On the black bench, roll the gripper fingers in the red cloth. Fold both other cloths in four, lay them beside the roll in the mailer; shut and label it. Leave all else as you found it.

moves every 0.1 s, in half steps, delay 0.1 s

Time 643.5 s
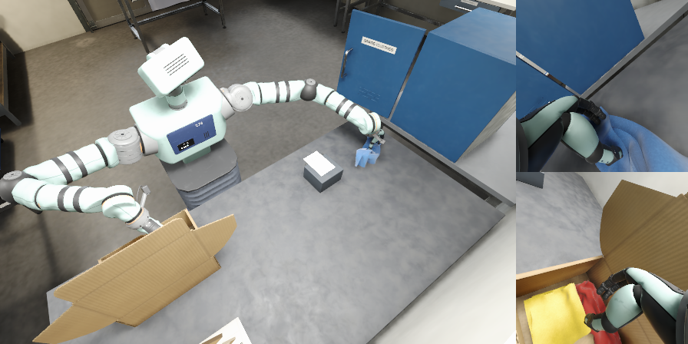C552 R413687332487598512582517445035t513516604i518563605m503564605e326634350 L619726454501600494425497434046t513489604i518431605m503429605e542669488

L498496501t500492499i500506499m500505499
L500496503t500493499i500506499m500505499
Lm500505499
Li500504500m500504500
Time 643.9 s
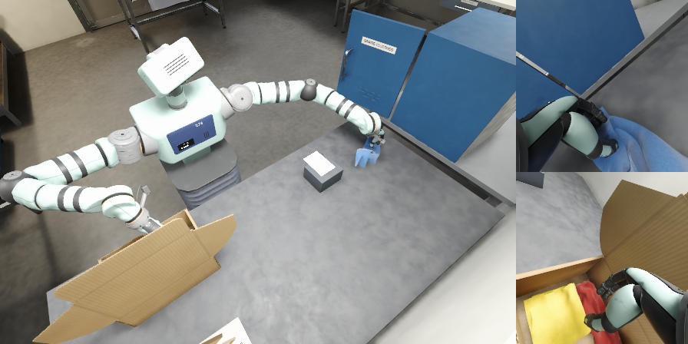C552 R413687332487598512582517445035t513516604i518563605m503564605e326634350 L619726454501600494425497434029t513479604i518439604m503435604e542669488

L500496503t500496499i500503500m500504500
Li500504500
L500496503t500496499m500503500
Lt500496500i500503500m500503500
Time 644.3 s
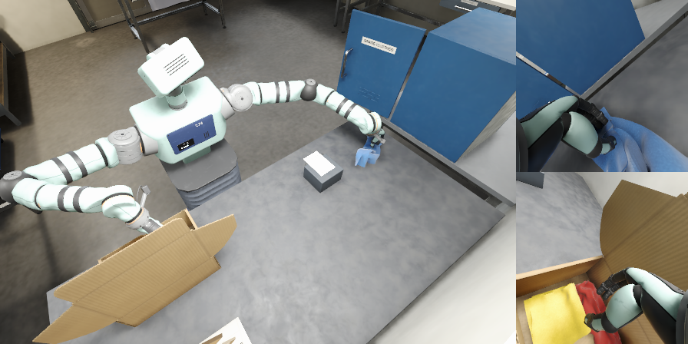C552 R413687332487598512582517445035t513516604i518563605m503564605e326634350 L619726454501600494425497434021t513475603i517443604m503439604e542669488

L500496503i500503500
Lt500497500m500503500
L500496503t500496499i500503499m500503500
Li500504499m500503500
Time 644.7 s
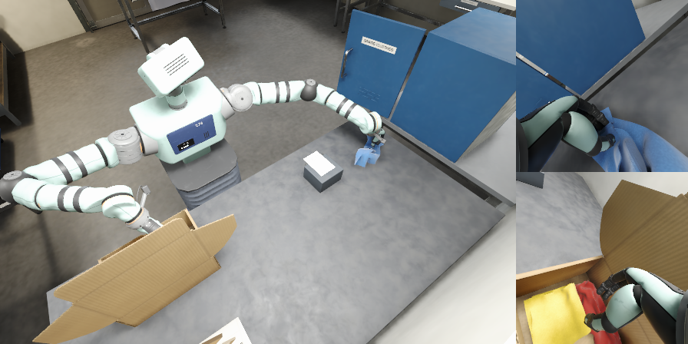C552 R413687332487598512582517445035t513516604i518563605m503564605e326634350 L620726454501600494425497434016t513472603i517446605m503443604e543669487

hold
L500496503t500497500m500502500
hold
Li500501500
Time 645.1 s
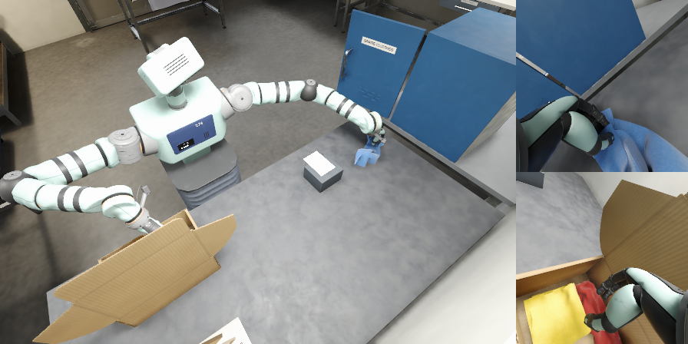C552 R413687332487598512582517445035t513516604i518563605m503564605e326634350 L620726455501600494425497434010t513469602i517449604m503445604e543669487

Lt500497500i500502500m500502500
L500496503
Lt500497499i500502500m500502500
Lt500497499i500503500m500503500
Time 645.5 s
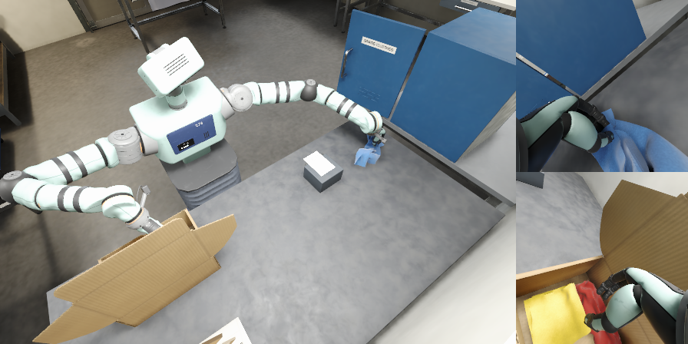C552 R413687332487598512582517445035t513516604i518563605m503564605e326634350 L621726455501600494425497434006t513468603i517450604m503447605e543669487

L500496503t500497499
Lt500497499
Lt500496499i500503499m500502499
hold
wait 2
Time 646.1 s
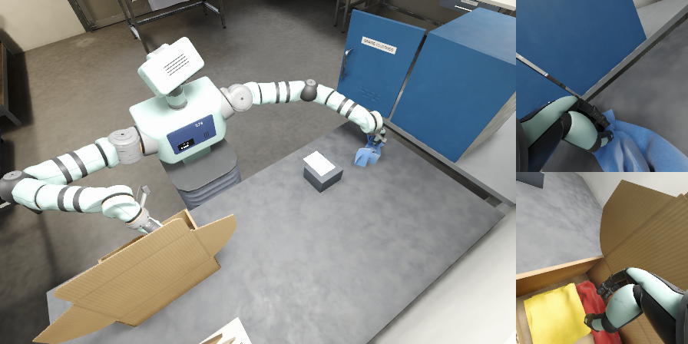C552 R413687332487598512582517445035t513516604i518563605m503564605e326634350 L621726455501600494425497434003t513467603i518452604m503450604e543669487

Lm500501500
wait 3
L496494501
L496490501t500496499
L496482501
L496476501i500503499m500501500
L494474499
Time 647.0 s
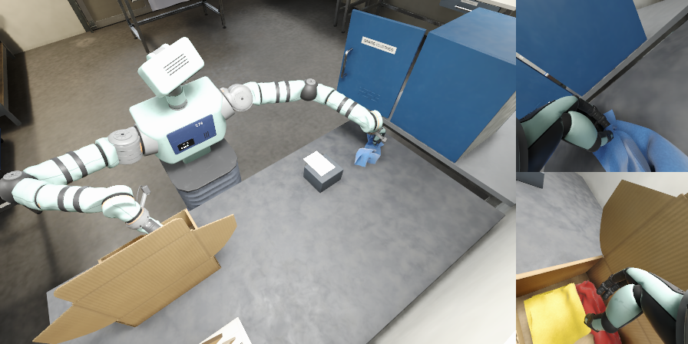C552 R413687332487598512582517445035t513516604i518563605m503564605e326634350 L621723455501600494425497434003t513466603i518452604m503450604e543667488

L493472500t500496499
L493468500500504500500
L493464500500508500500m500501500
L490456500502514499500i500504499
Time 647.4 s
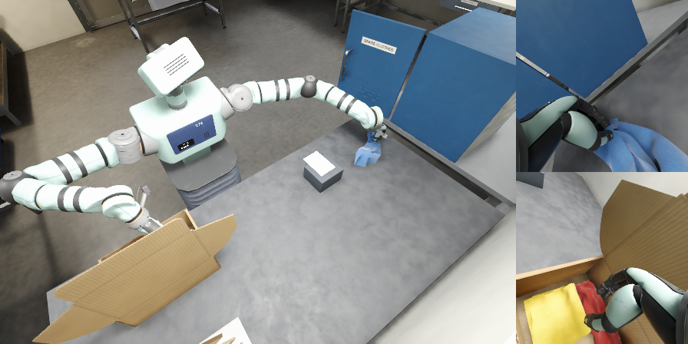C552 R413687332487598512582517445035t513516604i518563605m503564605e326634350 L620718455501600494423497436002t513466603i518452604m503451604e542664490

L489448499502522496500
L489446499504524495500
L487446500504524495500t500495498m500501500
L487446500503524498500
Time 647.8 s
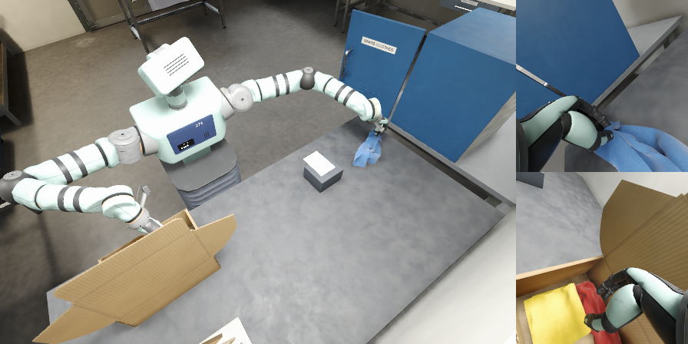C552 R413687332487598512582517445035t513516604i518563605m503564605e326634350 L618707455503600496414501449002t513466603i518452604m503451604e540655496

L490446500503524498500
L490448500502524496500
L490450500502522496500
L490462500502516499500
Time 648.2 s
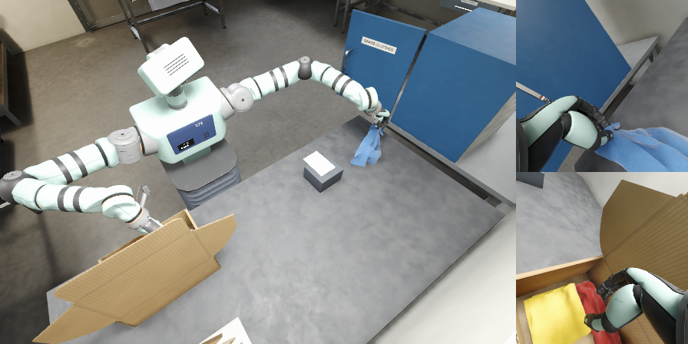C552 R413687332487598512582517445035t513516604i518563605m503564605e326634350 L616696454506600498406505466001t513466603i518452604m503452604e537646501

L493476500500510500500
L496486501500506500500
hold
hold
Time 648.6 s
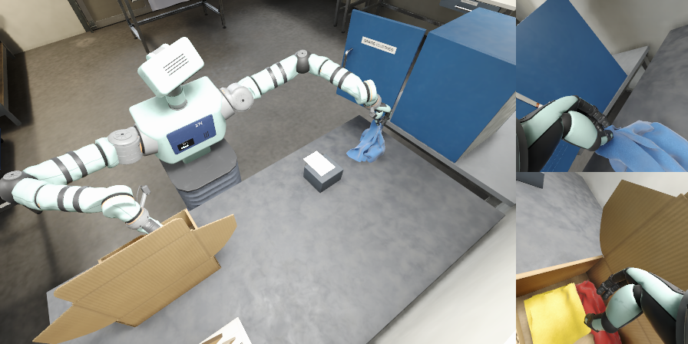C552 R413687332487598512582517445035t513516604i518563605m503564605e326634349 L615692454506600498404505473001t513466603i518452604m503452604e536644502

hold
hold
R497490502 L497490502
R497476502e499492498 L497474502e501490502
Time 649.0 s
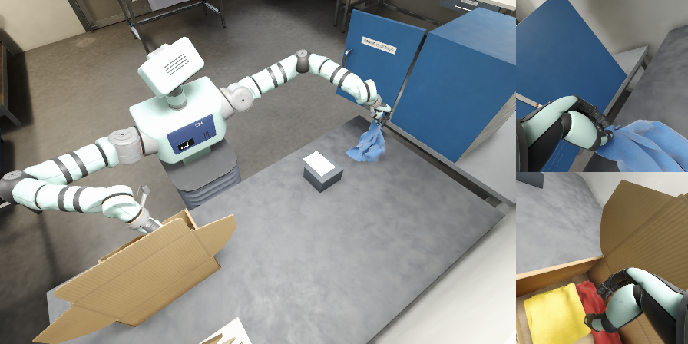C552 R413687332487598512582517445035t513516604i518563605m503564605e326634350 L615692454506600498404505473001t513466603i518452604m503452604e536644502

R497460502499500498500e499480498 L497458502499500498500e501482504
R495448504e500468500 L495446504e501480504
R495446504e502470499 L495444504e503482500
R498448501e503470498 L498448501e503482498
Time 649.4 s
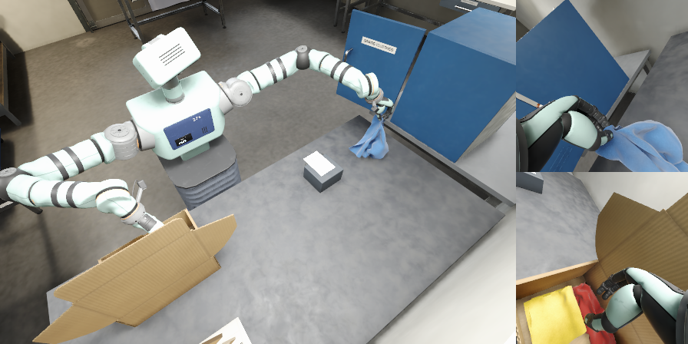C552 R413677333488599511582516445035t513516604i518563605m503564605e325628350 L615683455506600498404506473001t513466603i518452604m503452604e536638503

R499456498e505470496 L499454498e503482498
R500460497e503470498 L499460498e502480496
R499468498e505474496 L499470498e502482496
R497484500500500500500 L497484500
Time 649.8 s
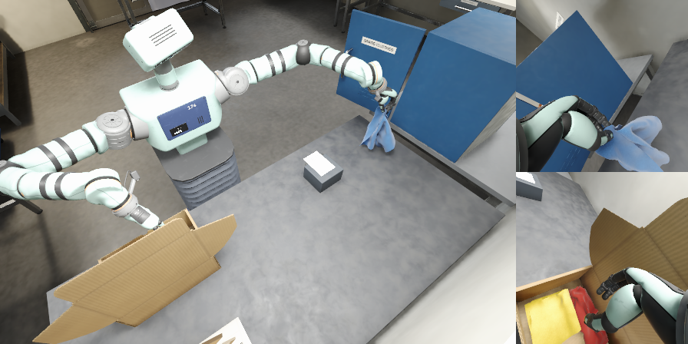C552 R413667332488599512582517445035t513516604i518563605m503564605e325621350 L615673454506600498404505473001t513466603i518452604m503452604e536633502

hold
hold
R500496500500500500500
R498496501
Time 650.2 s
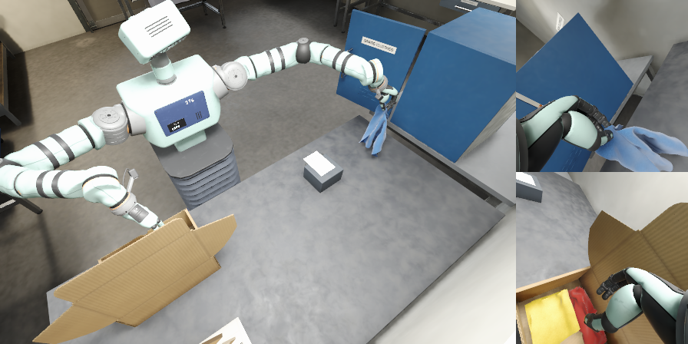C552 R413667332488599512582517445035t513516604i518563605m503564605e326621350 L615673454506600498404505473001t513466603i518452604m503452604e537633502

L497494502500500500500
hold
hold
hold
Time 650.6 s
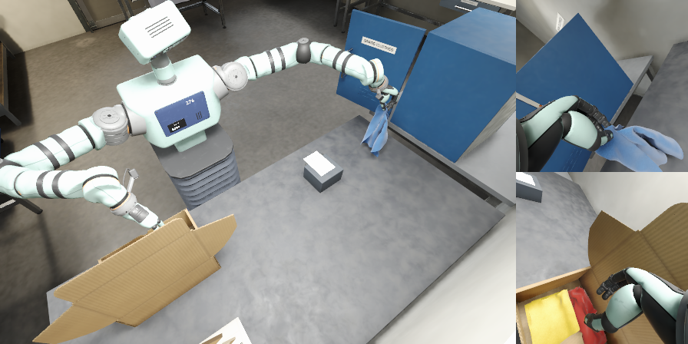C552 R413667332487598512582517445035t513516604i518563605m503564605e326621350 L615672454506600498404505473001t513466603i518452604m503452604e537633502

hold
hold
hold
hold
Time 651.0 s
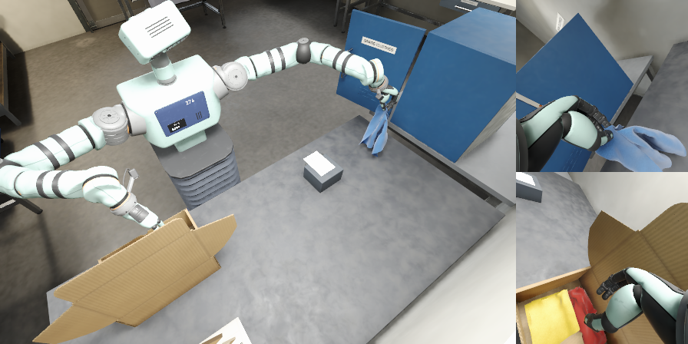C552 R413667332487598512582517445035t513516604i518563605m503564605e326621350 L615673454506600498404505473001t513466603i518452604m503452604e537633502

hold
hold
hold
hold
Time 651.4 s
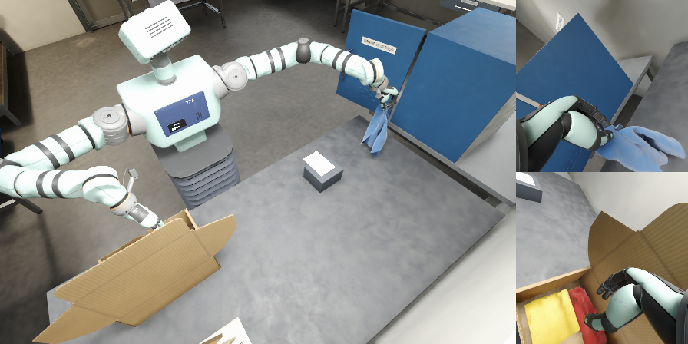C552 R413667332487598512582517445035t513516604i518563605m503564605e326621350 L615672454506600498404505473001t513466603i518452604m503452604e537633502

hold
hold
hold
R501494504503500498500 L494486499500502500500
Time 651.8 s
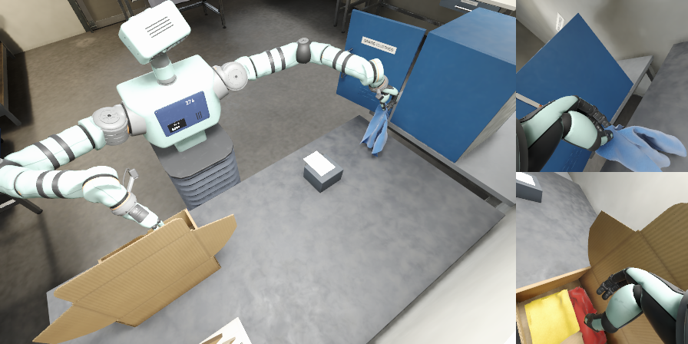C552 R413667332487598512582517445035t513516604i518563605m503564605e326621350 L615672454506600498404505473001t513466603i518452604m503452604e537633502

R506490508505502494500 L493472498502504499500
R513486513510504490500m500499500 L489452496503506498500
R519482518513504487500t500501500i500499500 L484436492503510498500
R523480520515506483500t500504500i500497500 L483428491503512498500
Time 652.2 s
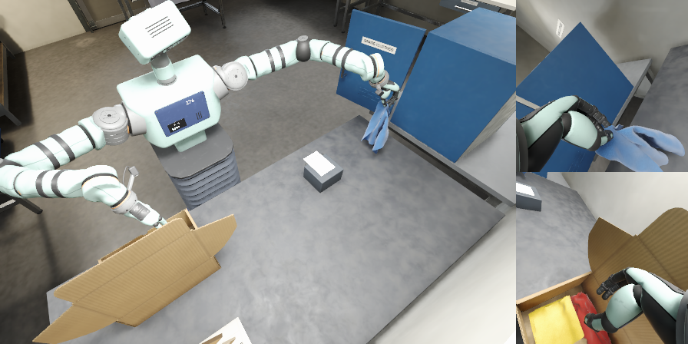C552 R417664335494598519582516445034t513516604i518563605m503563605e326621349 L613663453507600499403507478001t513466603i518452604m503452604e536629503

R524480522517506482500t500501500i500499500m500499500 L481426489503512498500
R524480522517506482500t500504500i500497500 L479428489503512498500
R524480522517506482500t500499500i500501500m500499500 L476430485503512498500
R525480523517506482500 L471430482502512496500
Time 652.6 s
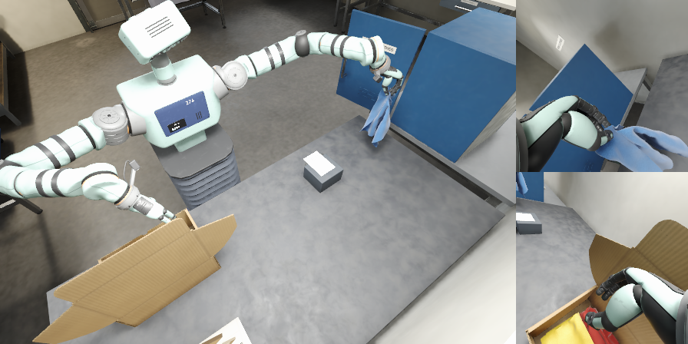C552 R423660340508595531581512442030t513519604i518560605m503562605e327621349 L609648450509600501401509487001t513466603i518452604m503452604e535625502

R525482523517506482500t500499500i500501500m500499500 L465430477502512496500
R524484522517504482500 L457432470500512497500
R526486521517504482500t500501500i500499500m500498500 L450432465499512496500
R529488521515504483500t500504499i500497499m500499500 L445434461500512493500
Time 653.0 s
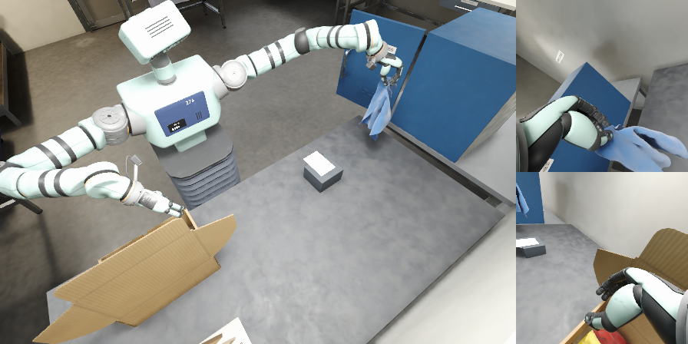C552 R430657345521588542580509441031t513518604i518561605m503561605e328623348 L601634443513599501401513496001t513466603i518452604m503452604e535622501

R530490522515504486500t500501500i500498500 L443438458501512494500
R531492521513504487500t500503500i500498500 L442440457499512496500
R533494520512502486500t500507499i500495499m500498500 L440442455499512496500
R531496521512502486500t500500501i500499500m500500501 L438448455499512496500
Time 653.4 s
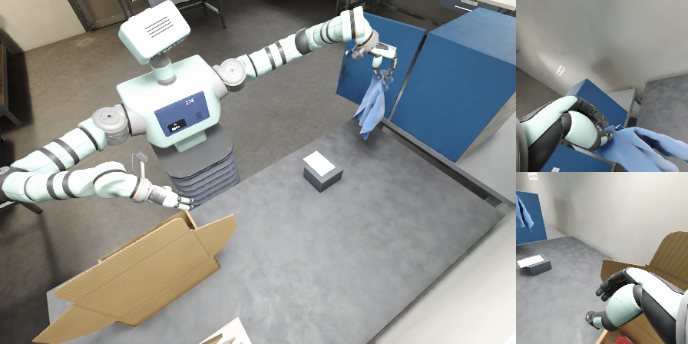C552 R438655350531580551579508440025t513521604i518558605m503560605e332625345 L589621433518598499402518505001t513466603i518452604m503452604e537621495

R530496520510504487500t500505499i500496499m500498500 L438452455499512496500
R533498520512504486500t500497501i500502501m500499500 L438458455499512496500
R533500520512502486500t500499500m500499500 L438466455500512497500
R533500520512502486500i500502501m500499500 L438474452500512497500
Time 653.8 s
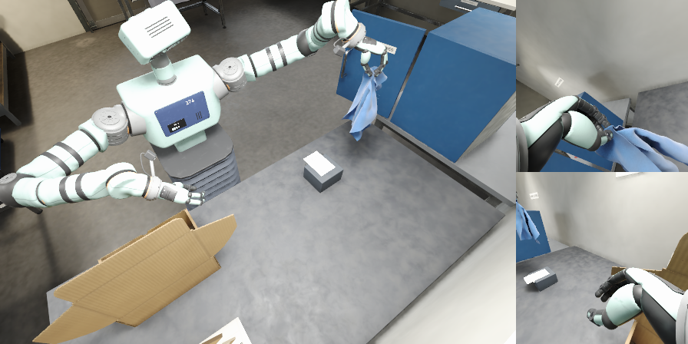C552 R446655354540572557579505439023t513522604i518557605m503559605e336629342 L575612423521598498403521514001t513466603i518452604m503452604e538618487

R535498519512502486500i500499500m500498500 L437478450499512498500
R535498519511502489500i500499500 L437482450499512498500
R533500520511504489500t500501500 L437486450499512498500e496474468
R534500522512504486500t500504500i500497500 L434488450499510498500e491464469
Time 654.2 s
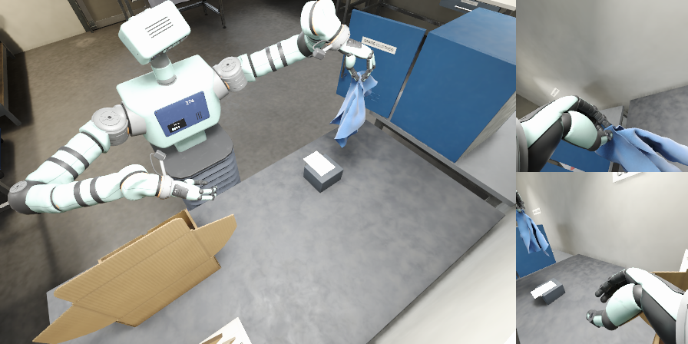C552 R454655359547563562578504437023t513521604i518557605m503557605e342633340 L562609411522597495405523523001t513466603i518452604m503452604e538613480

R534498522512502486500t500501500i500499500m500499500 L434488450497510500500e491468469
R533498520512502486500t500503499i500497499 L434488450497512500500e490470460
R534498522512504486500t500500501i500499500m500499500 L435488449500512500500e489472456
R536500520510504487500i500501500 L435490449500512500500
